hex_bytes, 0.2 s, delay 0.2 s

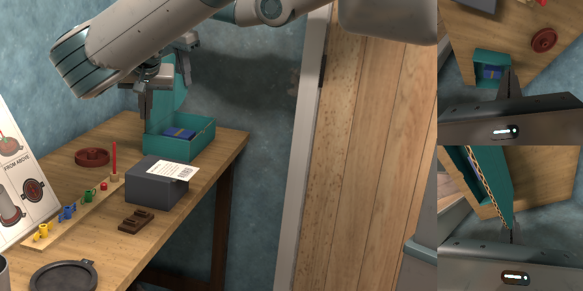R -72 419 1543, 18 96 21, -72 -1 70, 2. L -160 437 1272, -7 84 54, -99 -1 -11, 2. Base. Camera 575, 2 37 93, 100 -6 0

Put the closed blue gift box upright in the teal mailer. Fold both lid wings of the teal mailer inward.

7F278A8128198539C3F9180F78980B6C27B86BBF93800800800
